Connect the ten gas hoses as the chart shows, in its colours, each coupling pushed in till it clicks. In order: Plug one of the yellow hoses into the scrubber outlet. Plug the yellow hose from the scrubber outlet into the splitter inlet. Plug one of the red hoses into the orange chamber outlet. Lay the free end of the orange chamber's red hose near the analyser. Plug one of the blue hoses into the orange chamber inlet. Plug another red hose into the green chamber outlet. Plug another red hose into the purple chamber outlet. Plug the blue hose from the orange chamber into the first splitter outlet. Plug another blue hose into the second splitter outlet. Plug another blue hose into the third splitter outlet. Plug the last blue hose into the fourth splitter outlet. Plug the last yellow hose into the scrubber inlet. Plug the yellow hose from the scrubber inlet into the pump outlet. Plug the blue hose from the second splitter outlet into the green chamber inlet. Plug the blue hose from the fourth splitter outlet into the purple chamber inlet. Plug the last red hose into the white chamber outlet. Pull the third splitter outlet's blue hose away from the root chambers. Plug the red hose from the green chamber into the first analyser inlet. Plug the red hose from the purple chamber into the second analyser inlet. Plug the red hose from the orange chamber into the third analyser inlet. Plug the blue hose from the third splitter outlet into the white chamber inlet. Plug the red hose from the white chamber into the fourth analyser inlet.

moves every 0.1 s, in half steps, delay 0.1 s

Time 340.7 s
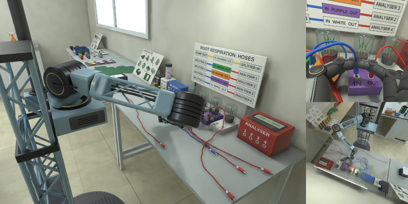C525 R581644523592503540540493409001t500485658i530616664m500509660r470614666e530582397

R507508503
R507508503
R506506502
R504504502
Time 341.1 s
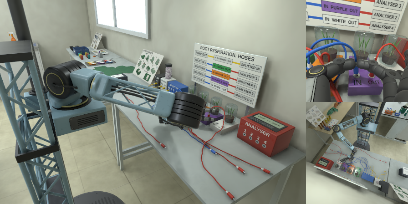C525 R583646523592503540540493409001t500485658i530616664m500509660r470614666e531583398

R504504502
R504504502
R504504502
R504504502i500499501r500505496
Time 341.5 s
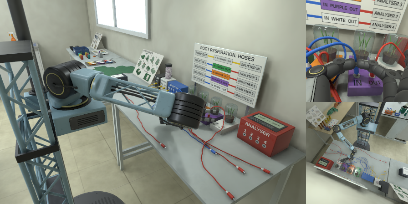C525 R584647523592503540540493409000t500485658i530616664m500509660r470614666e531583398

R500500500i500498502
Ri500497502r500504497
R498500499i500497502
Rr500502498
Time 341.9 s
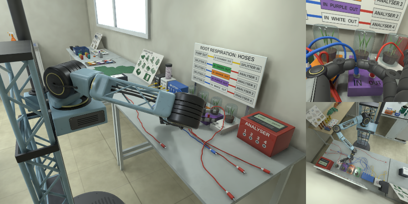C525 R584647523592503540540493409000t500485658i530614666m500509660r470616664e531583398

hold
hold
Ri500498501r500502498
R501500498i500498502
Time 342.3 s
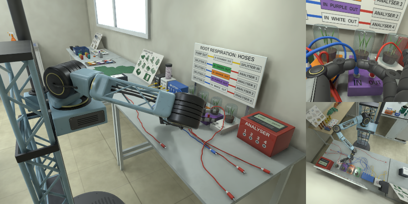C525 R584647523592503540540493409000t500485658i530613666m500509660r470613667e531583398

R502502494i500498502r500503497
R506506490i500498501
R506510490i500499501
R505512493r500506496
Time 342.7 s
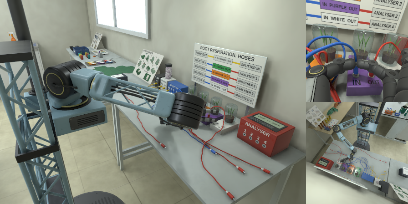C525 R584647522592503540540493409000t500485658i530610668m500508660r470611668e530583397

Rt500504498i500501499m500495497
Ri500501499m500494497
Rt500505497m500493496
Ri500499500
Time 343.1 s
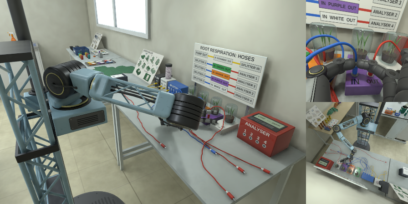C525 R584648522591503540540493409000t500485658i530611667m500508660r470615666e530584397

Rt500506497m500492495
Ri500498501m500491495r500501499
Rt500507497i500499501
R502510496t500507496i500498502m500490494r500501499
R504514495t500508496i500497502m500489493r500502499
R504518495
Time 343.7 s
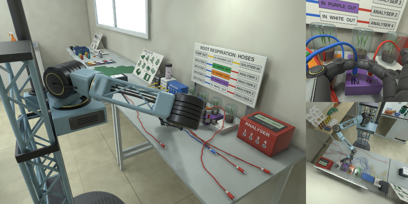C525 R584648522591503540540494409000t500485658i530609669m500508660r470612667e530584397

R502522494t500509495i500497502m500487492r500501499
R502526496i500497502
R502522496t500510494i500496502m500486491r500497502
Rm500485491r500495503
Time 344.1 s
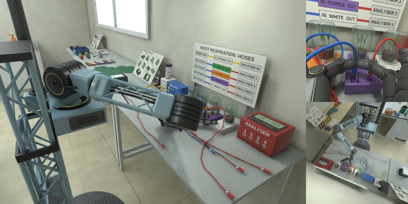C525 R585649522592502540540494409000t500485658i530605671m500508660r470613666e530585398

Rt500511494i500497501m500484490r500494504
Ri500497501r500494504
Rt500512493i500497502m500483489r500493504
Rt500513493i500497502m500482488
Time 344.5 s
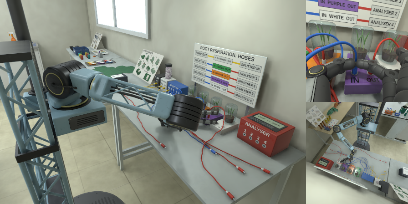C525 R585649522592502540540494409000t500485658i530600673m500507660r470609669e530585397

Rt500514492i500496502r500494503
Rm500481487r500493504
R501512498
R501504498i500499501r500494503
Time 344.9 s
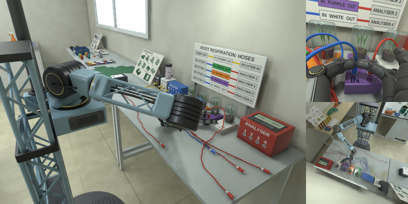C525 R585649522592502540540494409000t500485659i530596675m500508661r470603673e530585397

R500502500t500509494i500507497m500488491r500502498
Rt500500498i500517490m500501497r500506497
R501502498t500494499i500522486m500511499r500517490
Rt500492500i500520486m500512500r500515490
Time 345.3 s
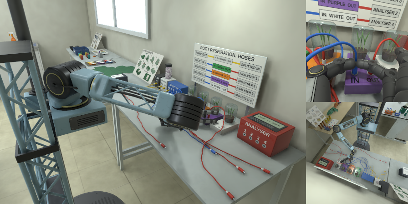C525 R585649522592503540540493409001t500485658i530607670m500509659r470605672e530584397

Rt500492501i500513490m500511502r500515489
Rt500494501i500507494m500505501r500512489
Rm500501500r500508493
Rt500498500
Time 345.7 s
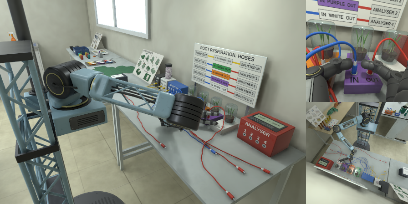C525 R585650522592503540540493409020t500477658i530624658m500520660r470623659e530584397

hold
Rr500503497
Rt500501500
hold
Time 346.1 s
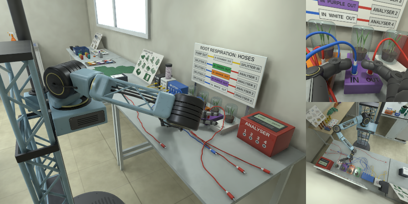C525 R585650522592503540540493409020t500476658i530624657m500520660r470621660e530584397

R496500498t500499500m500502500r500503497
R480496492
R458494481t500498500r500503497
R437492468499500502500t500499500r500503497
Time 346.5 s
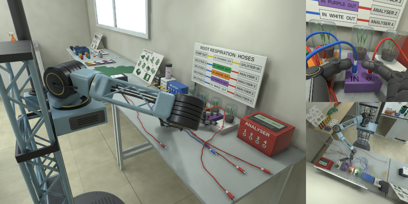C525 R582649520592503540540493409022t500476658i530624657m500521660r470620661e530584396

R421492460498500506500t500501500
R416488447491500522500t500501500r500503497e480464442
R415484433483500541500r500503497e476420432
R415478427480500548500r500503497e474388431
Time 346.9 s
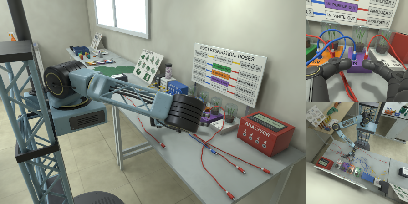C525 R566647511590515540541493409022t500476658i530624657m500522660r470618663e526575384

R418478430478500549500r500503497
R434472443479500546500
R456460460481500542500r500505496e469364475
R468454472482500538500e464384477
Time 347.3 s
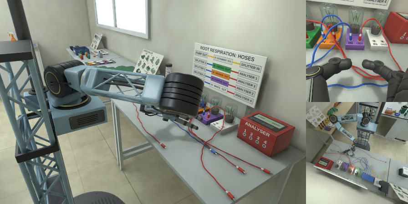C525 R550643497580549535543495410022t500476658i530624657m500522660r470616665e520549375

R472452478483500536500r500505496e461396473
R477450482484500534500r500505496e461386489
R483450489484498534500r500504496
R486450492486498533500
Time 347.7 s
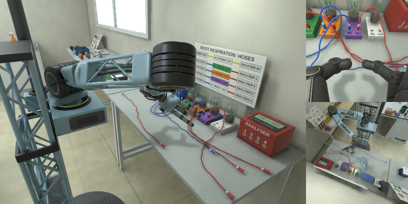C525 R544634492565571528544495410022t500476658i530624657m500522660r470621660e512526372

R486450492487500532500r500504496
R489452491488500530500e452388528
R493466497491500522500
R497484501
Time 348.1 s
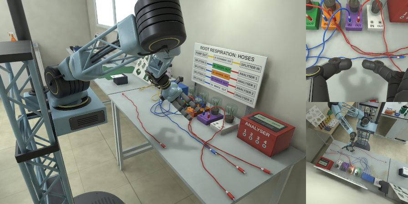C525 R541624490549585521545496411022t500476658i530624657m500522660r470621660e503504377

hold
hold
R493506491489486500500
R484514481477470499500
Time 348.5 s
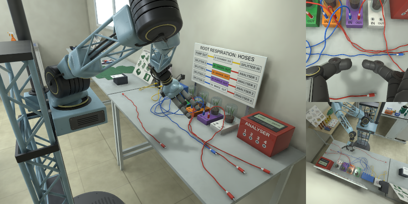C525 R540624490546586520546496411022t500476658i530624657m500522660r470621660e502502378

R477520471468458500500e486458529
R472524467463450500500e487458532
R469528464462446502500e486458533
R467530463464446505500e488462536
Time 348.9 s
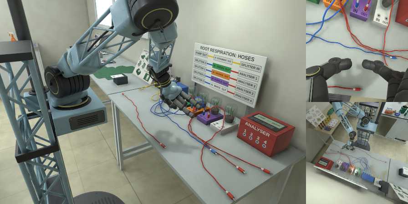C525 R535629483541590513572477434022t500476658i530624657m500522660r470621660e499493385

R468530461465446507500e489466532
R469530459467444508500e491472529
R467530459468444511500e492476525
R465532458471442512500e494482521
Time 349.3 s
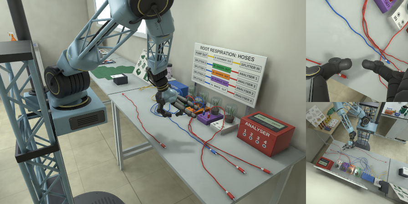C525 R528635475533594506592469476022t500476658i530625657m500522660r470621660e497488390

R464532455472442515500e497488514
R464534455474442515500e501494509
R465536453478442517500r500505496e500498504
R463536453482440518500e503504499
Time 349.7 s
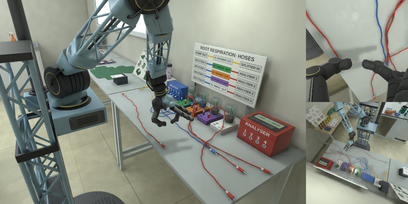C525 R520642465523597499595478522022t500476658i530625657m500522660r470621660e497486392

R463538453485442520500r500503497e506512490
R467542459490450520500e512522486
R481546473495470513500e524536488
R492546488e532542491
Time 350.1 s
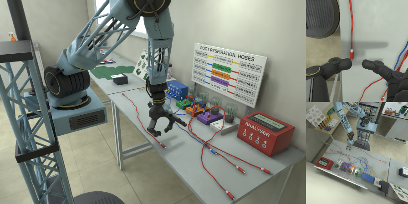C525 R513651456510599497581494559022t500476658i530625657m500522660r470625657e500491389

R497530497e523530496
Re508512501
R497498501498500499500
hold
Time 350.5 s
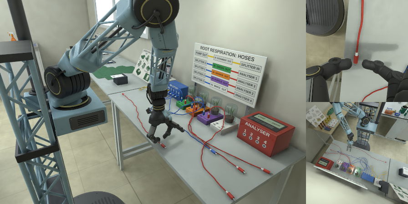C525 R512656455509600497580495560022t500476658i530625657m500522660r470625657e503494389

hold
R500502500
R501504503
R501508503500502500500
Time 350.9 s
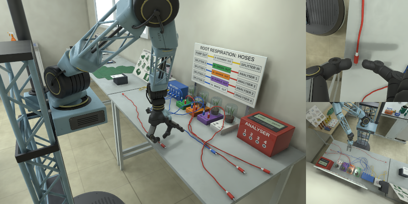C525 R512656455509599496580495560022t500476658i530625657m500522660r470625657e503495389

R500510504500504500500
R498510504500504500500
R500510504
R501510503500502500500
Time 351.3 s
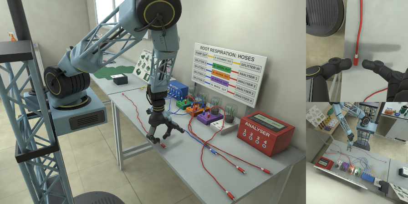C525 R512658456509600496581495558022t500476658i530625657m500522660r470625657e505497390

R501510503500504500500
R499510502500504500500
R499512502
R499512502500502500500e509518493
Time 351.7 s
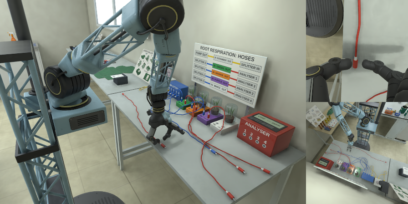C525 R512661457509600496583495556022t500476658i530625657m500522660r470625657e507500390

R502510501
R502508501
R500508500
R499508502
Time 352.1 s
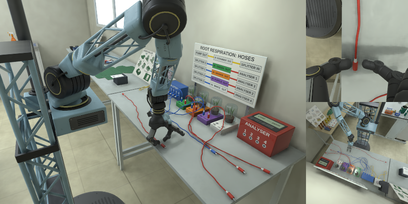C525 R513663457509600496583495556022t500476658i530625657m500522660r470625657e509503389

R500508500
R500506500
R500506500
R500506500
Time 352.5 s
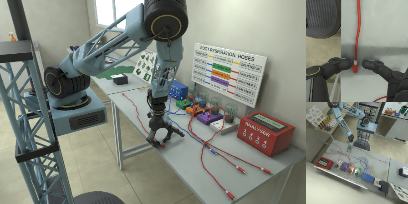C525 R513664457509600496583495556022t500476658i530625657m500522660r470625657e510504389

R500506500
R497506501
R497506501
R500498500
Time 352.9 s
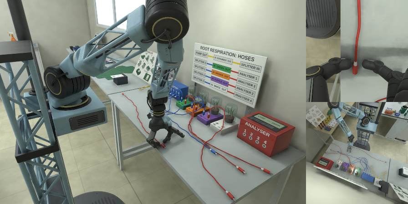C525 R512666457509600496583495556022t500477657i530625657m500522660r470625657e511505389

Rt500499501
R500500500
hold
hold
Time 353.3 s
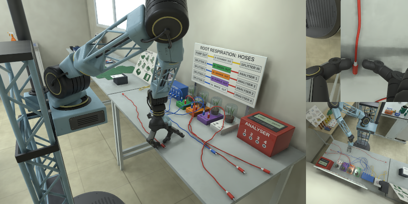C525 R513665457509600496583495556022t500477658i530625657m500522660r470625657e510505389

hold
R498500499
R496500498t500501500m500498500
Rt500505500m500495500
hold
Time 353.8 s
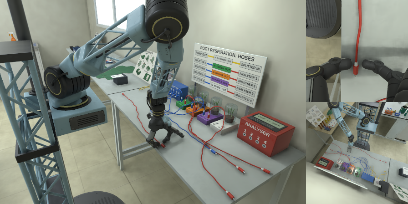C525 R512665457509600496583495556019t500478658i530625657m500520660r470625657e510505389

Rm500495500
Rt500503500m500495500
Rt500503500m500495500
Rt500503500m500495500
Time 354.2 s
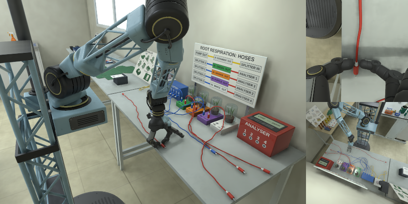C525 R512665457509600496583495556009t500482658i530625657m500514660r470625657e510505389

Rt500504500m500495500
Rt500504500m500495500
Rt500504500m500495500
Rt500503498i500498502m500494497r500498502
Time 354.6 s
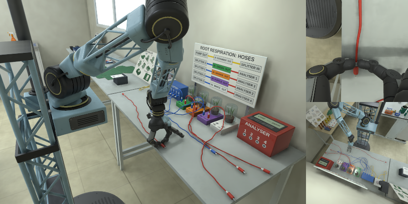C525 R512665457509600496583495556002t500485658i530625657m500510661r470625657e510505389

Rt500503498i500495504m500494496r500495505
R500500500t500504498i500494505m500493496r500493506
R500496500i500494505m500494497r500495504
R500492500
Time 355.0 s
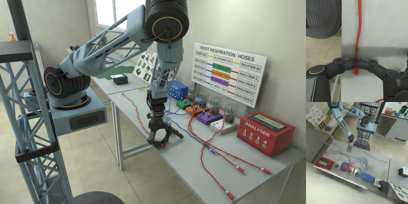C525 R512665457509600496583495556001t500485658i530619662m500509661r470619662e510504389

R499488502i500497502r500497502
R499482502
R500470500
R500464500e474462500
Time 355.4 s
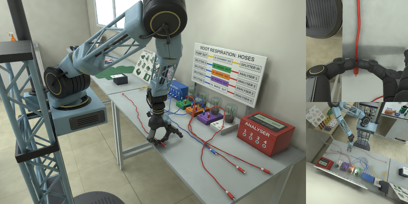C525 R512661457509600496583495556001t500485658i530616664m500509661r470616664e507500390

R500474500
hold
hold
hold
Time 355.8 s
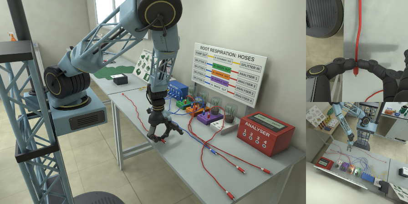C525 R512658457509600496583495556001t500485658i530616664m500509661r470616664e505497390

hold
Re498486516
Re497474535
Re496468546
Re496470546
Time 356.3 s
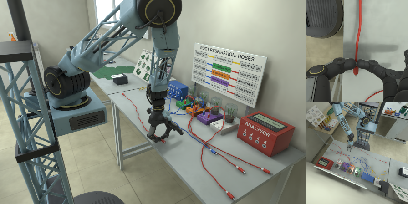C525 R512658457509600496583495556001t500485658i530616664m500509661r470616664e505492396

Re495470545
Re495472545
Re495474545
R504494502503500499500e488474534
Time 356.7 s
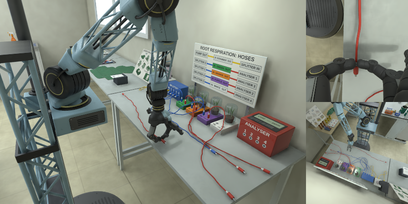C525 R512658457509600496583495556001t500485658i530616664m500509661r470616664e504487406

R519476501514506493500e468468494
R532460502524512488500
R536452502529514486500e443468443
R537454504529514486500e444474441
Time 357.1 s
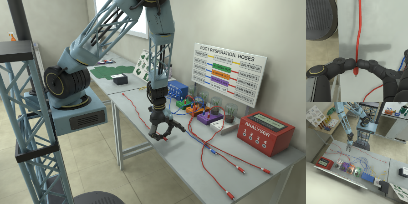C525 R517652458515599506585484550001t500485658i530616664m500509661r470616664e495480401

R537454504529514486500e447486429
R538456502531514487500e452502411
R536458502531514489500e453518399
R535460503529516488500e454532391
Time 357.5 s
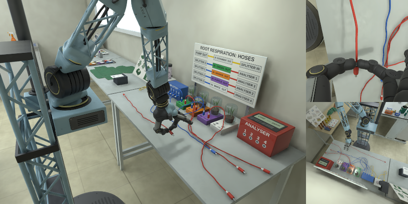C525 R525643459525594524587467536001t500485658i530616664m500509661r470616664e485478386

R533458505529516486500e455542387
R535458503531516487500e456554381
R541458506536518486500e454576369
R545458507539520488500e452598362
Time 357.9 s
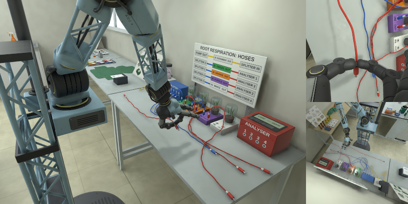C525 R532634460536585539587454517001t500485658i530616664m500509661r470616664e476487364

R546460508541520489500e455614365
R546468508541518489500e463624377
R544476509540518492500e472630394
R544480509539518494500e474636405
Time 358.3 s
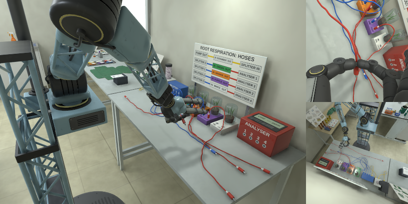C525 R541626463548569554585447492001t500485658i530616664m500509661r470616664e469509342

R541484510539520494500e478642420
R540492512538520496500e486646434
R540494514538518498500e486648443
R540496514538518498500e488648454
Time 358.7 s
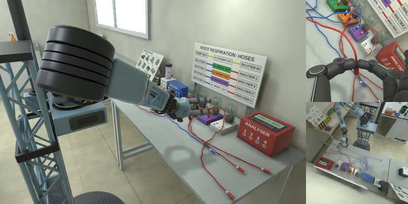C525 R550623465557552563581451467001t500485658i530616664m500509661r470616664e467536329

R540500514536520497500e495650470
R543502517535520499500e499646480
R542504519535520499500
R544504520534522496500e506646502
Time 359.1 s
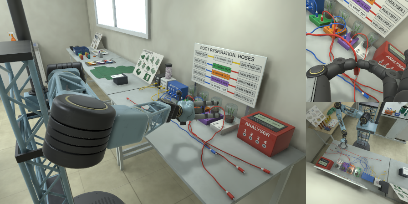C525 R559623469566536566575463445001t500485658i530616664m500509661r470616664e466565324

R550504520534526496500e516636515
R554504526534526496500e524630527
R560504528535530495500e533634541
R569506532535536493500e551634561
